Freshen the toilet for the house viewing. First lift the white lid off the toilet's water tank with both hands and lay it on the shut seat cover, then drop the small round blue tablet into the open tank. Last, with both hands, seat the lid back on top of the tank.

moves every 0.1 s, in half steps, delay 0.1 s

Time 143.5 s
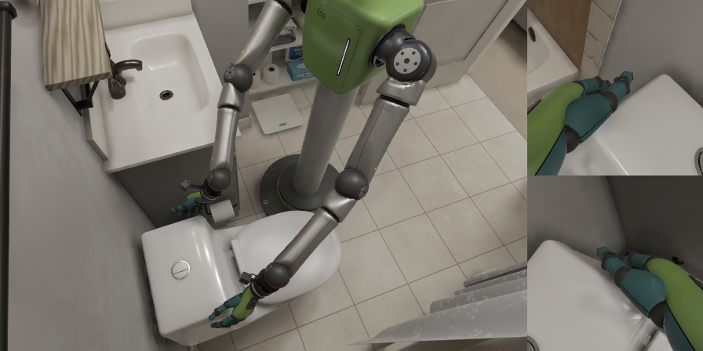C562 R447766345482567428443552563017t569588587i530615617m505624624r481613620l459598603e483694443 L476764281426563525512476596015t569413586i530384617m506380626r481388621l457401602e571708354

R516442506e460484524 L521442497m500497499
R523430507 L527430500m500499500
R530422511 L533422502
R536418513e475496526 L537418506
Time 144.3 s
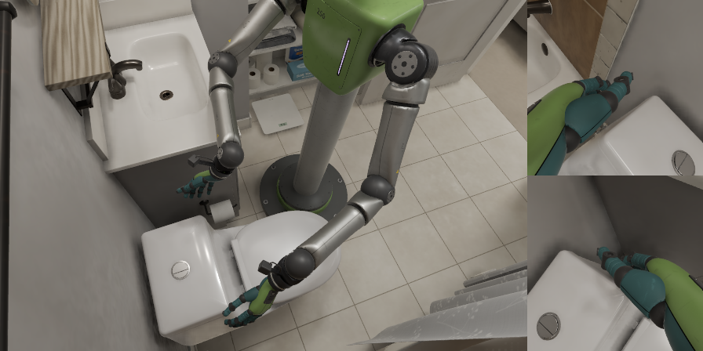C562 R459737350482568429443552564017t569588587i530615617m505624624r481617618l457599602e472691451 L489735282426563524511477597017t569413586i530384617m506376624r481384618l457401602e591712351

R522464506 L519464506
R513478503 L513478503
hold
hold
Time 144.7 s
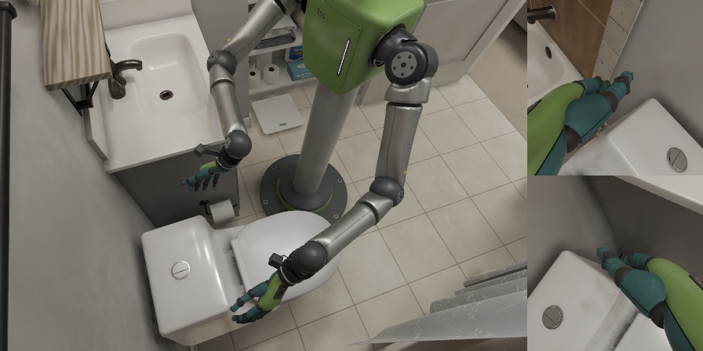C562 R463729352482568429443552564017t569588587i530615617m505624624r481617618l457599602e472690452 L493727283426563524512477597017t569413586i530384617m506376624r481384618l457401602e596711350

hold
hold
hold
hold
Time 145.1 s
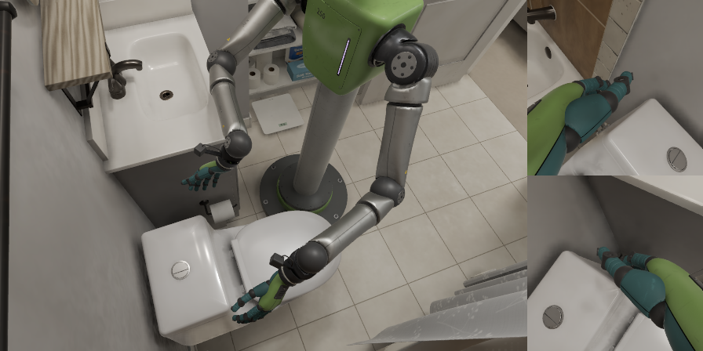C562 R463729352482568429443552564017t569588587i530615617m505624624r481617618l457599602e472690452 L494727283426563524512476596017t569413586i530384617m506376624r481384618l457401602e596711350

hold
hold
hold
hold
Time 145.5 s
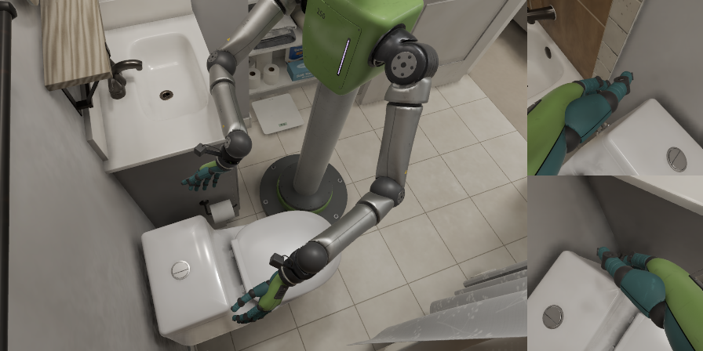C562 R463729352482568429443552564017t569588587i530615617m505624624r481617618l457599602e472690452 L494727283426563524512476596017t569413586i530384617m506376624r481384618l457401602e596711350

done
